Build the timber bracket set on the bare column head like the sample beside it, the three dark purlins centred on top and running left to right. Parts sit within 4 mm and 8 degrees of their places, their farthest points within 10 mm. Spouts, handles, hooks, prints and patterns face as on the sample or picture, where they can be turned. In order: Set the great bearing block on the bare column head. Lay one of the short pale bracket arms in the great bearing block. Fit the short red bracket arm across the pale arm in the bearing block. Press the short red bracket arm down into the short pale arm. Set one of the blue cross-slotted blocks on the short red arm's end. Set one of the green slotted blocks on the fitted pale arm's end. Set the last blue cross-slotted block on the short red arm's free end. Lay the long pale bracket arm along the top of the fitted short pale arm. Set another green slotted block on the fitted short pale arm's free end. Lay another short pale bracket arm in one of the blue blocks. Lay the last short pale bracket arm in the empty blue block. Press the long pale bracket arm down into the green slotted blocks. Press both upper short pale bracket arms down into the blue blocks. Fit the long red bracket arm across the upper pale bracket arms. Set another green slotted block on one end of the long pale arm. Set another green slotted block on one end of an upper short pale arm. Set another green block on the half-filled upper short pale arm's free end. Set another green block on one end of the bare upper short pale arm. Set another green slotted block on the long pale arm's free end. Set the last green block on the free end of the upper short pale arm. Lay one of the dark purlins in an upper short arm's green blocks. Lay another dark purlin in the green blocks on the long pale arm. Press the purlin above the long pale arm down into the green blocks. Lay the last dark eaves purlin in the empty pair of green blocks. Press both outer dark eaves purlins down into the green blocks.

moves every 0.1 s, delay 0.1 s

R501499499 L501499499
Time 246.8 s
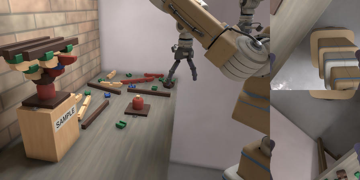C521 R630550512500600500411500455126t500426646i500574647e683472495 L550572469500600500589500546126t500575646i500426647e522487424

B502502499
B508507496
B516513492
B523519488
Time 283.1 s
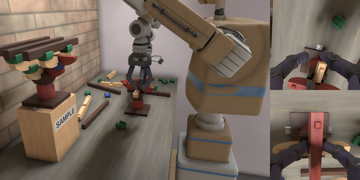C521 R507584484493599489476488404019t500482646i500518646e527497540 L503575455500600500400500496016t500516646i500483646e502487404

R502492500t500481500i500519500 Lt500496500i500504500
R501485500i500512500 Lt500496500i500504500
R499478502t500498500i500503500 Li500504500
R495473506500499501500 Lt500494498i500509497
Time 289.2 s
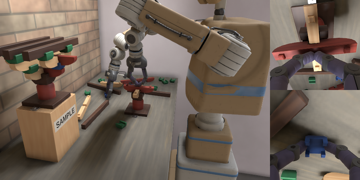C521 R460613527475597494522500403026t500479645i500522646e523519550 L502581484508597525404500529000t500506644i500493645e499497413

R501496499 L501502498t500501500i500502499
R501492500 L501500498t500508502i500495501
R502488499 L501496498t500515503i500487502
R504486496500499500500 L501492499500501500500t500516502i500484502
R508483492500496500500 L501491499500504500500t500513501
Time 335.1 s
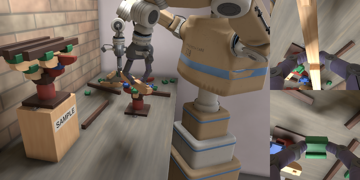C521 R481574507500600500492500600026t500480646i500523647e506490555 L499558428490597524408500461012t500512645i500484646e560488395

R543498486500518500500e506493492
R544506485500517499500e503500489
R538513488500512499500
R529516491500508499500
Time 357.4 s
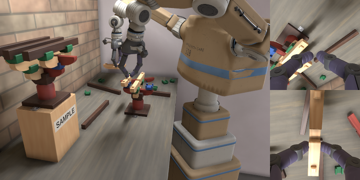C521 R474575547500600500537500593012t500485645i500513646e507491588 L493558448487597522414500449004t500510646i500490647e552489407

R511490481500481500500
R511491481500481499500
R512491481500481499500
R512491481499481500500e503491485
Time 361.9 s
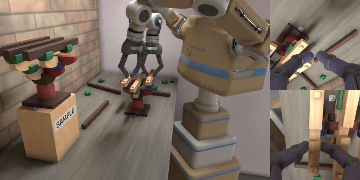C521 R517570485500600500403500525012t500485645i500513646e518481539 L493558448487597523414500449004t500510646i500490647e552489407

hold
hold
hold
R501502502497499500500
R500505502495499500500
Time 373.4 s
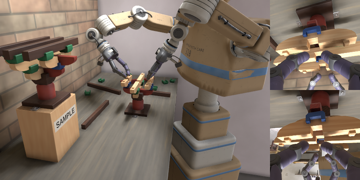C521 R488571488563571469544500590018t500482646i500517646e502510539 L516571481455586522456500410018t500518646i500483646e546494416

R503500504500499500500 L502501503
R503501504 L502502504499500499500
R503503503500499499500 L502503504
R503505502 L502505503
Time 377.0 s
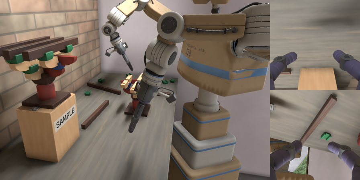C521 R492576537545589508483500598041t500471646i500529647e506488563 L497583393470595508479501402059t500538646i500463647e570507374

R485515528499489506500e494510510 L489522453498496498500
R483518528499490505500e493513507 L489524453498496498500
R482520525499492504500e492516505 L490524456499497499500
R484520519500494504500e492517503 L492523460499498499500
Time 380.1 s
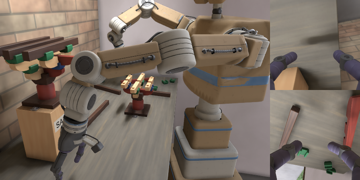C521 R492591560536593504489500599041t500471646i500529647e516498571 L450602369476597511460500408059t500538646i500463647e521521376

hold
hold
hold
hold
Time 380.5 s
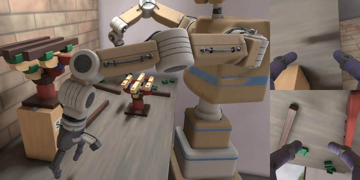C521 R492591560536593504490500599041t500471646i500529647e516498571 L450602370476597510460500409059t500538646i500463647e521521376

hold
R504501509500499501500
R506504519500498501500e502508515
R510509532499493503500e507507526
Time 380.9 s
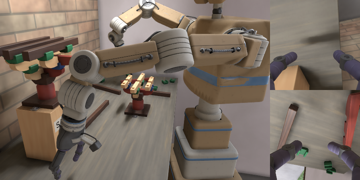C521 R493591561536593504489500599041t500471646i500529647e517498572 L450602370476597511460500409059t500538646i500463647e521521375

R513513542498489506500e514505536
R514517545498487507500e517509540
R512520541499488506500e516515536
R508517526500493504500e508515521
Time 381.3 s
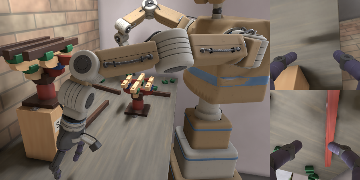C521 R497597577528596506476501597041t500471646i500529647e523501587 L450602370476597511460500409059t500538646i500463647e521521375

R505512513500497502500e503511510
R502505503e498507501
hold
hold
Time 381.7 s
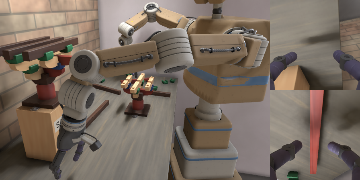C521 R499603584525597508469500595041t500471646i500529647e526505594 L450602370476597510460500408059t500538646i500463647e521521376

hold
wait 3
R500499500
hold
hold
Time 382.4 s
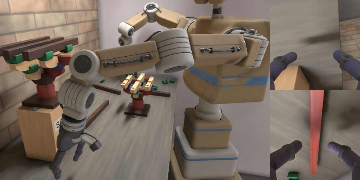C521 R499603584524597508469500595041t500471646i500529647e526506594 L450602370476597510460500408059t500538646i500463647e521521376

hold
R502504500t500505500i500495500
R502510500
R502514500500499499500t500505500i500494500
R502513500t500505500i500494500
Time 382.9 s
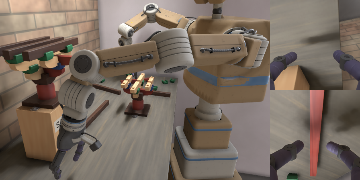C521 R499605584524597508469500595034t500475646i500526647e525507594 L450602370476597510460500408059t500538646i500463647e521521376

R502510500t500505500i500494500e496513500
R501507500t500505500i500494500e497513501
R501504500t500505500i500494500
R501501500t500505500i500494500
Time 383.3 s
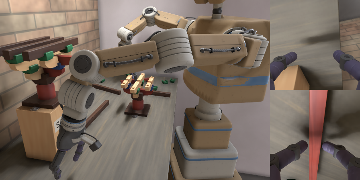C521 R499610584525596508468500595022t500481646i500519647e524512594 L450602370476597510460500408059t500538646i500463647e521521376

Rt500505500i500494500
Rt500505498i500492497
R501497500t500515493i500477488
R501493500t500525487i500464478
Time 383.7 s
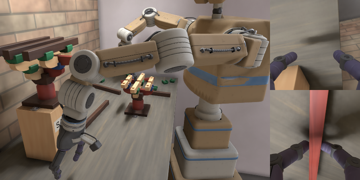C521 R499611584525596508469500595014t500484646i500515647e524512594 L450602370476597510460500408059t500538646i500463647e521521376

R502486499t500527485i500461475
R502478495500501500500t500528485
R501471489t500527485
R501465479501502500500
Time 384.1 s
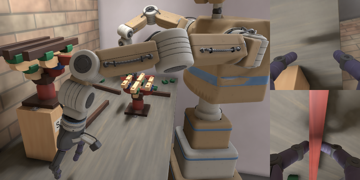C521 R499604583525597508469500595012t500486645i500514646e525509594 L450602370476597510460500408059t500538646i500463647e521521376

R501461470500504500500e498476484
R501460463500506500500e497472478
R501462459500507499500e495476475
R501466457500508499500e495477472
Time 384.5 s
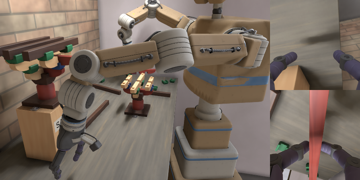C521 R498588570525597507475499597012t500486645i500514646e525499590 L450602370476597510460500408059t500538646i500463647e521521376

R501469456500509500500e495479471
R501472456500509500500e496481471
R501473455499510500500e497483470
R501475453499511500500e496487469
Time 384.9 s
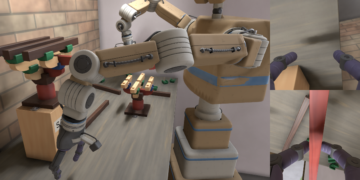C521 R498576551525597504488499599012t500486645i500514646e524490579 L450602370476597510460500408059t500538646i500463647e521521376

R501477452499511500500e496489468
R501480452499510499500e497490467
R501482451499510500500
R501484451499510500500
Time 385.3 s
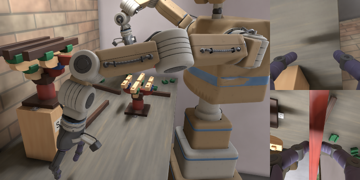C521 R498567530526597500503500600012t500486645i500514646e524484566 L450602370476597510460500408059t500538646i500463647e521521376

R501487450499509500500
R500489449499508500500
R501492449500507500500e501500457
R501496448500506500500
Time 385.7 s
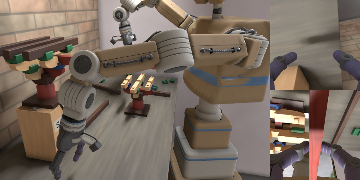C521 R497562508526597496516500599012t500486645i500514646e522483551 L450602370476597510460500408059t500538646i500463647e521521376

R501500451499505500500
R501505460
R501509471499502501500
R501508485
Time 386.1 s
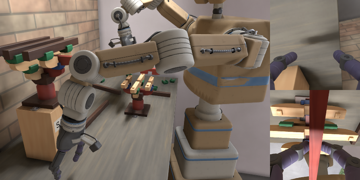C521 R497563489526596495522500598012t500486645i500514646e522486533 L450602370476597511460500408059t500538646i500463647e521521376

R501505495
R501502500
hold
hold
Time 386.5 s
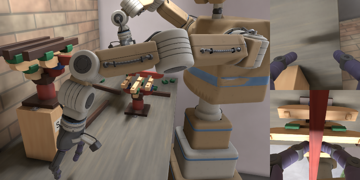C521 R497566486525597494523500597012t500486645i500514646e522488530 L450602370476597511460500409059t500538646i500463647e521521376

hold
hold
hold
R502499503
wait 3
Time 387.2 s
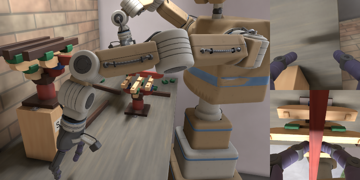C521 R497565486525597494523500597012t500486645i500514646e522488531 L450602370476597511460500408059t500538646i500463647e521521376

R502505502500500497500
R502510503500500495500
R502511503500500496500
R502511502
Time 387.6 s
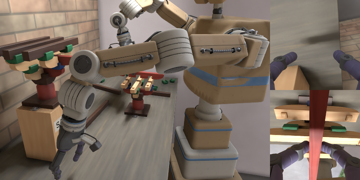C521 R497568486528596494522499597012t500486645i500514646e521490530 L450602370476597511460500408059t500538646i500463647e521521376

R503511502
R502510502
R502510502
R502511501
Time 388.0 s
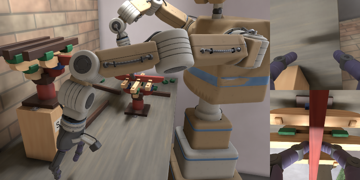C521 R497573487530595494523499597012t500486645i500514646e519493530 L450602370476597511460500409059t500538646i500463647e521521376

R502511501
R502511501
R502509502
R503508502
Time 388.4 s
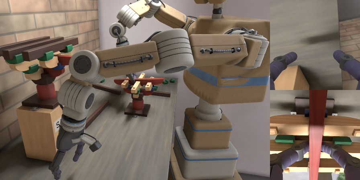C521 R497577486530595494523499597011t500486645i500514646e517496531 L450602370476597511460500408059t500538646i500463647e521521376

R503508502
hold
hold
R503509502
R503511501
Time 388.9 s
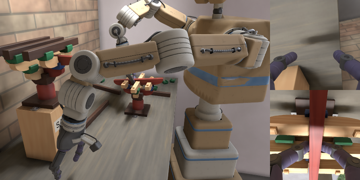C521 R497578486530595494523499597011t500486645i500514645e517496531 L450602370476597511460500408059t500538646i500463647e521521376

hold
R504511502
hold
hold
R504504503
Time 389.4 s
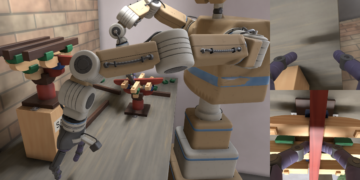C521 R497578486530595494523500597011t500487644i500514645e517496531 L450602370476597511460500408059t500538646i500463647e520521376

R504498504
R504498504
hold
R503499501
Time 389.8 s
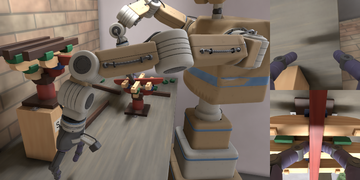C521 R497577487530595494522499597012t500486644i500514646e517495531 L450602370476597511460500409059t500538646i500463647e521521376

R502499499
R502499498
R501499498
R501501500
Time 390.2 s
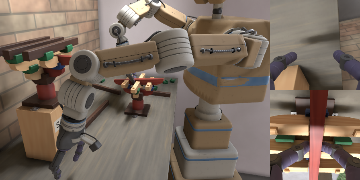C521 R497577486530595494522499597012t500486644i500515646e518496530 L450602370476597511460500409059t500538646i500463647e521521376

R502502502
R503503503
R503505504
R502505503
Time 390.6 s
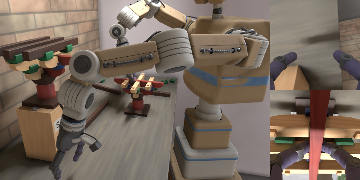C521 R497578486530595494523499597012t500486644i500514646e517496530 L450602370476597511460500408059t500538646i500463647e521521376

R502506503
hold
hold
R502502503t500520491i500469484 L502495503t500494500i500506500
R502498503t500507497i500488496 L503490505t500497499i500504499
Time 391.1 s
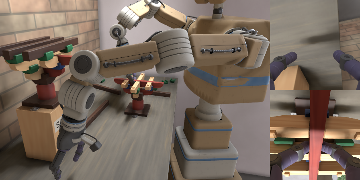C521 R497579486529595494523499597012t500486644i500514645e517496531 L450602370476597511460500408059t500538646i500463647e521521376

Rt500499500i500501500 L506482513t500487497i500518496
Rt500497500i500503500 L510475522t500495500i500505500
Rt500496500i500504500 L515471532501500501500t500496501i500503501
R502498501t500493500i500507500 L519469540501500502500t500499501i500502501
